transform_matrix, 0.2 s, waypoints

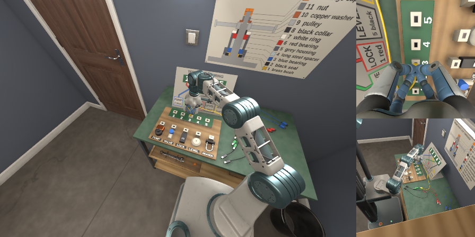R 550 282 93, 0 1 -100, -71 70 0, 4, tips 0 -11 156, 11 0 156, 0 12 156, -13 0 156. Base. Head 20 52. Camera 9 187 707, 58 21 -79, 33 -94 0
matrix: -0.699 -0.715 0.004 0.550 -0.715 0.699 0.008 0.282 -0.008 0.002 -1.000 0.093; gripper: 0.004; thumb: 0.000 -0.011 0.156; index: 0.011 0.000 0.156; middle: 0.000 0.012 0.156; ring: -0.013 0.000 0.156
base: 0.000 0.000 0.000
head: 0.341 0.909

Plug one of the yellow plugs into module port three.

matrix: -0.700 -0.714 -0.004 0.550 -0.714 0.700 -0.003 0.280 0.005 0.001 -1.000 0.085; gripper: 0.008; thumb: 0.000 -0.020 0.156; index: 0.018 0.000 0.156; middle: 0.000 0.018 0.155; ring: -0.019 0.000 0.156
base: 0.000 0.000 0.001
head: 0.334 0.905
